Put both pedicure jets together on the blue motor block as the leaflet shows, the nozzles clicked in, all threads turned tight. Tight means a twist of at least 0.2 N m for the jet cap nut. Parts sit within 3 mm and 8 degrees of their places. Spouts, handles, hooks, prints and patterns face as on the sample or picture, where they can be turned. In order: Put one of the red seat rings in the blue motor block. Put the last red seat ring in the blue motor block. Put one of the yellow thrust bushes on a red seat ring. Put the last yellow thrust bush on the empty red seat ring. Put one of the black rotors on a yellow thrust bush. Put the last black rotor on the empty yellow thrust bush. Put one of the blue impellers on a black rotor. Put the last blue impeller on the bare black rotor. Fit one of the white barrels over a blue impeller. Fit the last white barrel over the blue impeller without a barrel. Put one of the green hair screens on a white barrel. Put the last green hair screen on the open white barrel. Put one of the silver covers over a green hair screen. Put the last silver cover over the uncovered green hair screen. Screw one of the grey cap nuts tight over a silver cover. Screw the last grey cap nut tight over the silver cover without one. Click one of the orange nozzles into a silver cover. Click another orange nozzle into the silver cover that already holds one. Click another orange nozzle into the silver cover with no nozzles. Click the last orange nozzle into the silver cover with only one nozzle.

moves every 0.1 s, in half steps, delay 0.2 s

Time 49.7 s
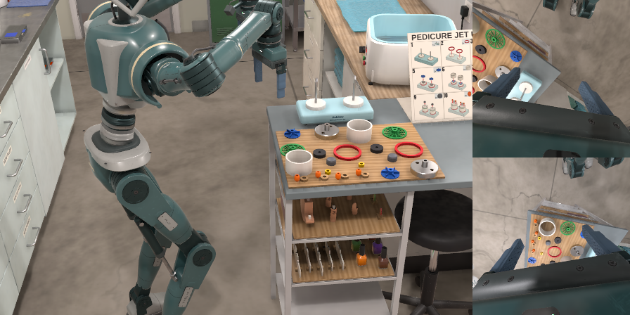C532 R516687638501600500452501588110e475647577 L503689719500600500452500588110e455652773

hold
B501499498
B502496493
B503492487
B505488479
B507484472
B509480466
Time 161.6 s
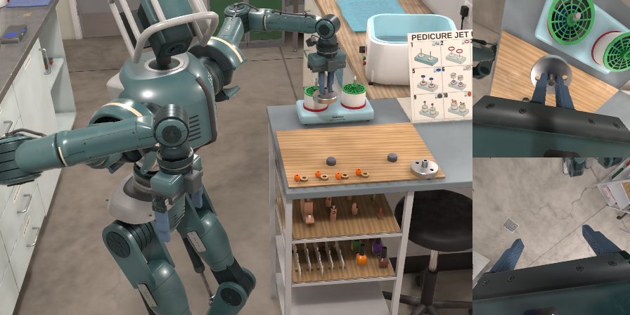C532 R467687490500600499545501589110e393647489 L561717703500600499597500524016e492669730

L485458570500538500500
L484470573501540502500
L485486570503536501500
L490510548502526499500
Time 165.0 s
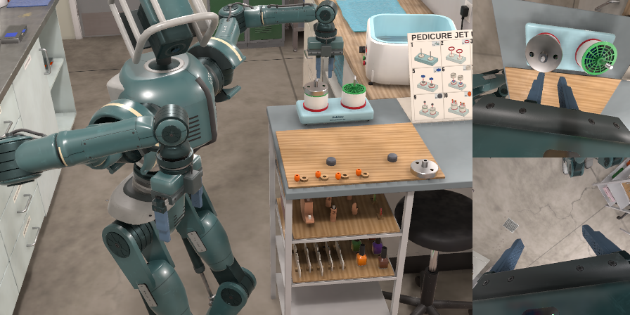C532 R467687490500600499545501589110e393648489 L565715713500600498600500504028e493670730

L554508431496462498500
L555510433496462498500
L553510434496462498500
L554512431496462498500
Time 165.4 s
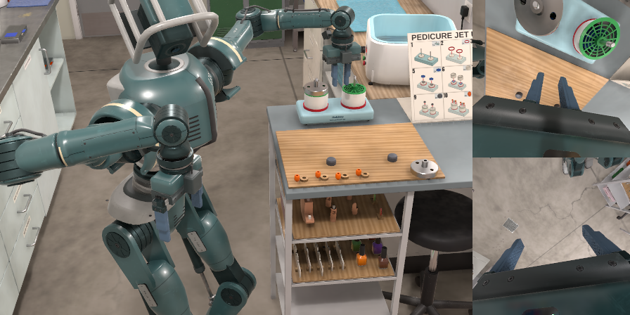C532 R467687490500600499545501589110e393648489 L575716701501600496596500528028e503672728

L554512431496462498500
L553510434496464498500
L553510434495462496500
L555510433495462496500
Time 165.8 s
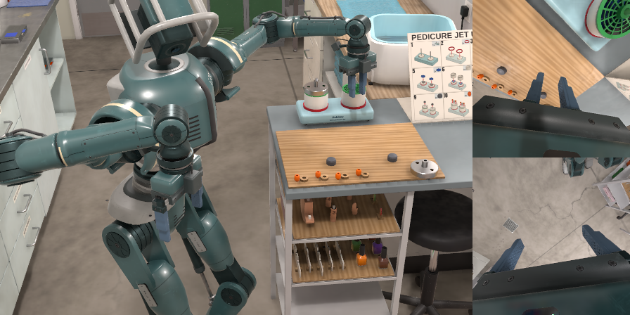C532 R467687490500600499545501589110e393648489 L588719685504600493583500556028e519676721

L555510433498462497500
L555510433498464497500e555512456
L552510433497462495500e553508453
L553510434497462495500e551510450
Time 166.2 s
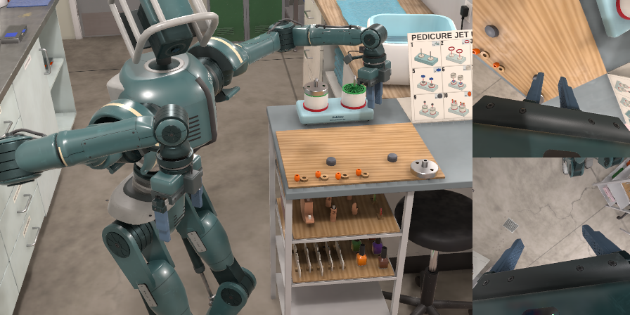C532 R467687490500600499545501589110e393648489 L599721670508599493564500577028e531679712

L553512434498462497500e549506446
L555512433498462497500e549510439
L555510433499464494500e547512436
L552516433499464494500e543510433
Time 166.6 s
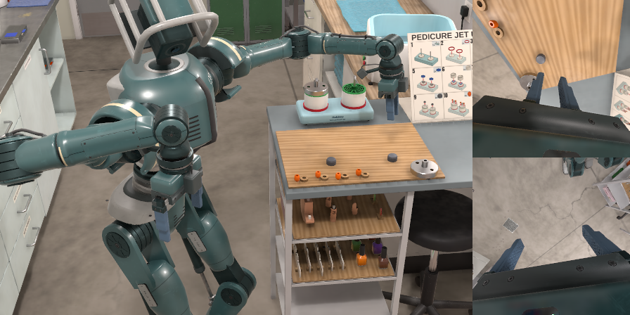C532 R467687490500600499545501589110e393648489 L611724656513599494540500592028e542681700

L552520435499462494500e541508430
L551526438500462496500e537510426
L547538443500462496500e530512427
L541552449500464496500e522518433
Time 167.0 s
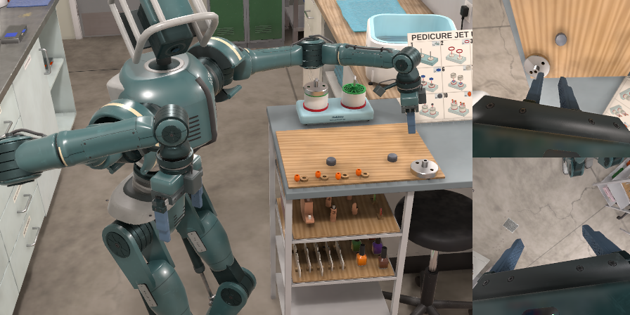C532 R467687490500600499545501589110e393648489 L622728642517598498513500599028e550683684

L529558463500470496500e513520449
L516556481500480496500
L506538494501490497500
L500518500
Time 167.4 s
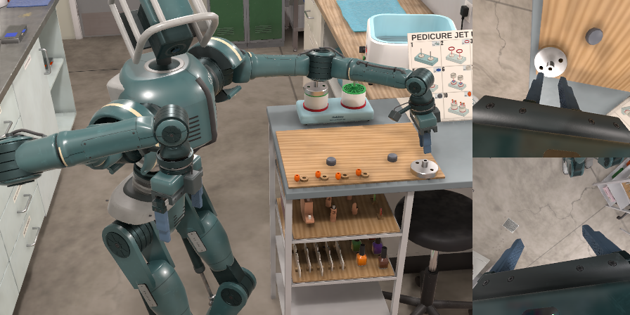C532 R467687490500600499545501589110e393648489 L628739634520598502492500600028e554687673

hold
L500500500
hold
L500510500
L499528498
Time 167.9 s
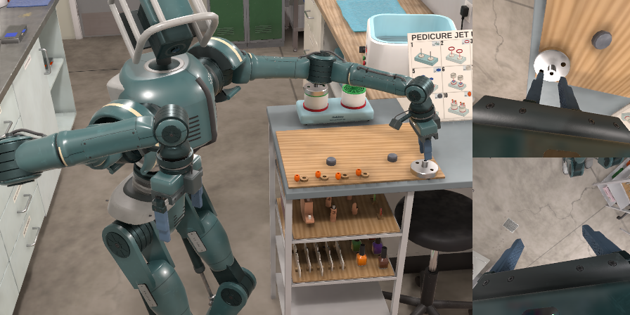C532 R467687490500600499545501589110e393648489 L628742634520598502490500600028e554688672

L500538500
L500534500
L498522501
L500508500
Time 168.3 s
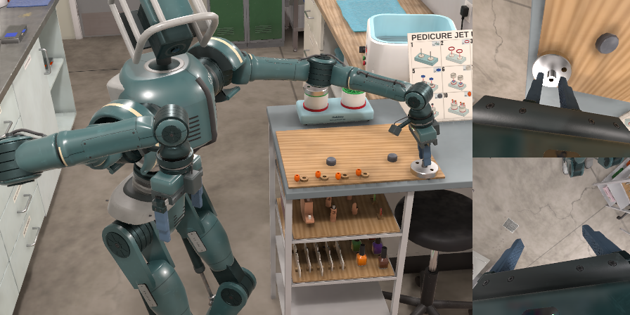C532 R467687490500600499545501589110e393648489 L628748634520598502490500600028e554691672

L500502500
hold
L500500500500500500484
hold
hold
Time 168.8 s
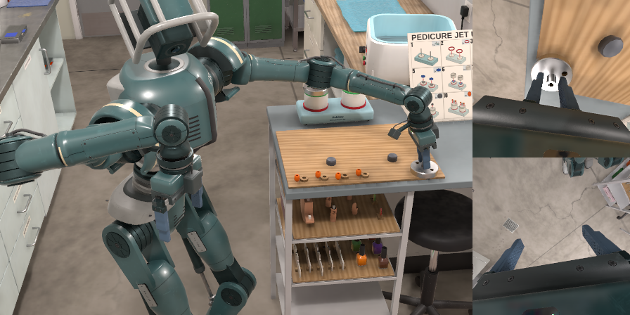C532 R467687490500600499545501589110e393648489 L628749633520598502490500600028e553692672

hold
hold
hold
L500500500500500500494
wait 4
L500482500
L499460503500498500500
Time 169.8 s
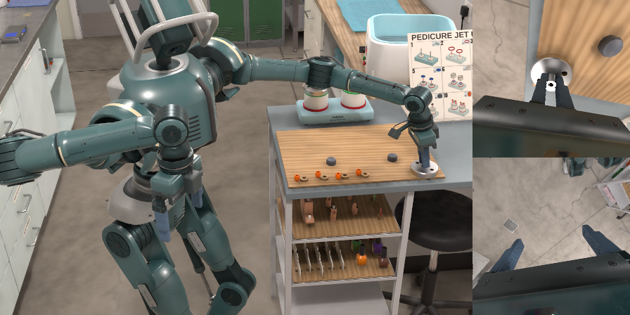C532 R467687490500600499545501589110e393648489 L628749633520598502490500600016e553692672

L496432512500490500500
L490414525500480500500
L481412545500476500500e493462542
L472422562500474500500e484468557
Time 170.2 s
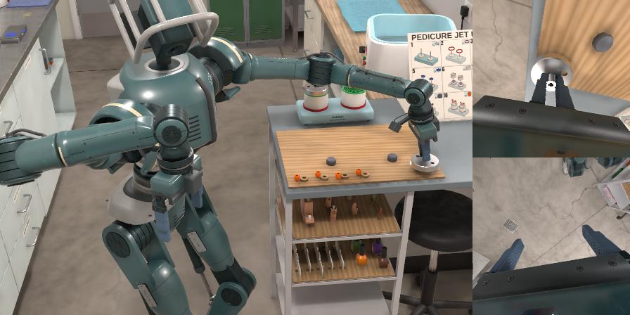C532 R467687490500600499545501589110e393648489 L628739635520598503485500599016e553687675

L466438578500474500500e477476566
L462454587500474500500e470484570
L461468592500474500500e464486571
L458474596499474503500
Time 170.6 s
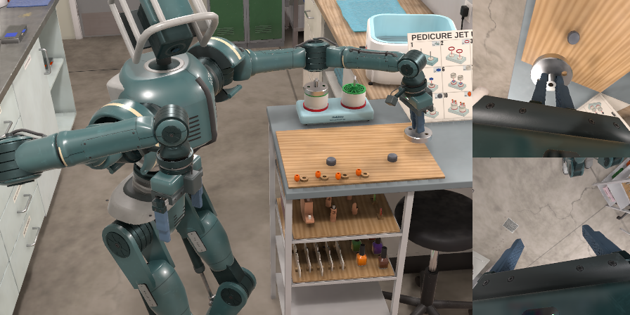C532 R467687490500600499545501589110e393647489 L622724649520598507467500594016e548681689

L458476596499474503500
L458476596500474500500
L458478596500474500500
L458478596500474500500
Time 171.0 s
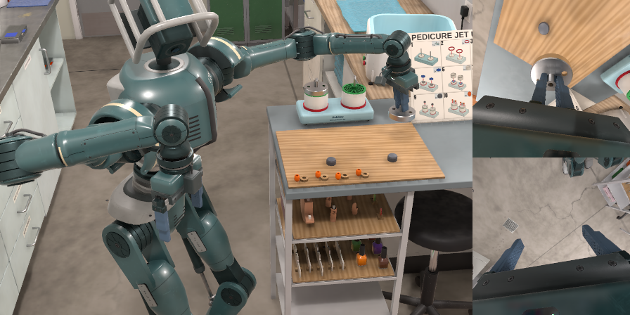C532 R467687490500600499545501589110e393648489 L613718670518598510449500586016e539679703

L460478595501474502500
L458476596501474502500
L458476596500474500500
L458476596500474500500
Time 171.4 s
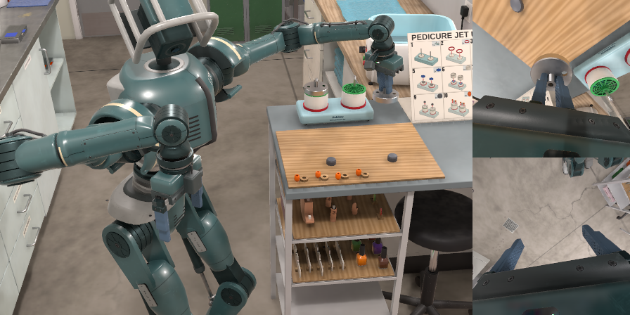C532 R467687490500600499545501589110e393648489 L604713690516598514434500575016e529677714

L460478595500476500500
L460482595500476500500
L459492593501476502500
L463504584501478502500
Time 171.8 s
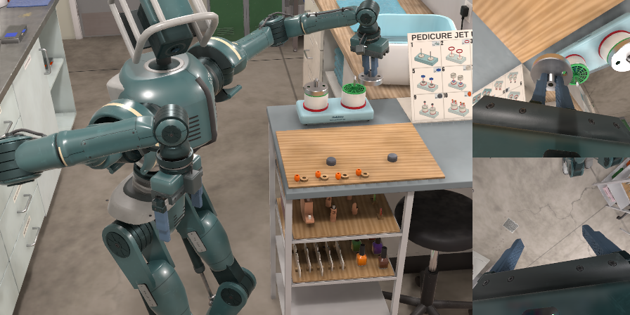C532 R467687490500600499545501589110e393648489 L596708711513598516421501561016e518675721

L476516557502484499500
L488524531
L496518509
L499506503
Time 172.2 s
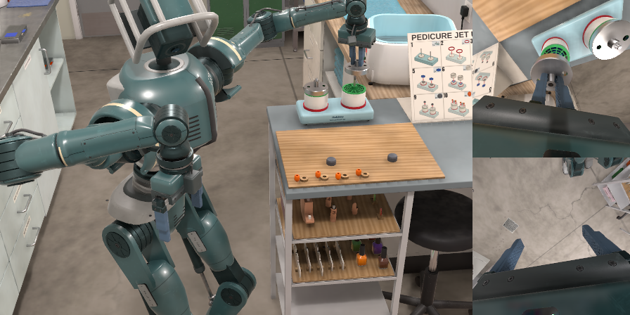C532 R467687490500600499545501589110e393648489 L589709725511598518413500550016e512674724

hold
hold
L499508498
L499516498
L500518500
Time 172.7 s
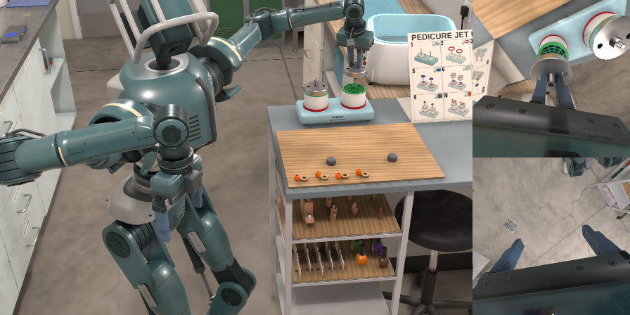C532 R467687490500600499545501589110e393648489 L589712727511598518413500550016e510674725

L500518500
L500518500
L500522500
L500540500
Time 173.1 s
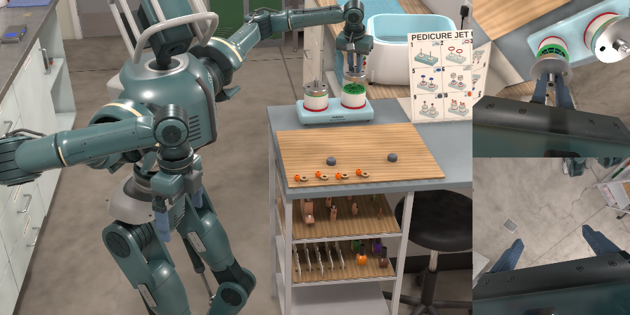C532 R467687490500600499545501589110e393648489 L589716727511598518413500550016e510673725

L500552500
L500542500
L500522500
hold
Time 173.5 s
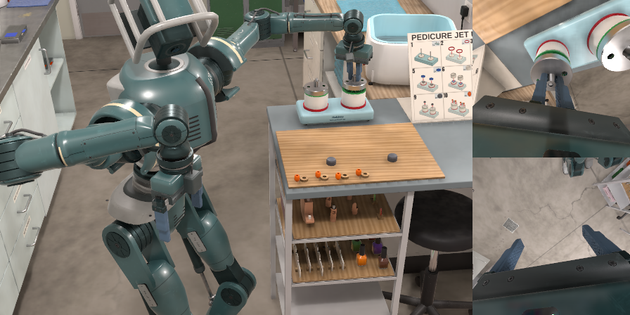C532 R467687490500600499545501589110e393648489 L589725727511598518413500550016e509673726

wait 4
L500502500
hold
hold
L500502500500500500510
L500502500500500500508
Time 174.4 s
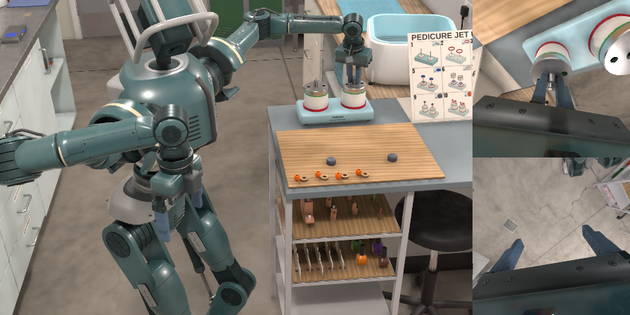C532 R467687490500600499545501589110e393648489 L589725727511598518413500550016e509673726

hold
hold
L500486500
L501462497e506508501
